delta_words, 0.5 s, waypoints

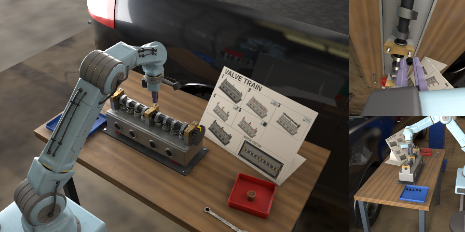R -76 818 1081, 1 100 0, 18 0 98, 12. Base. Camera 1030, 0 64 77, 100 0 0

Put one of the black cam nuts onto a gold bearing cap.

R left 1 down 16 close 12 B500500500
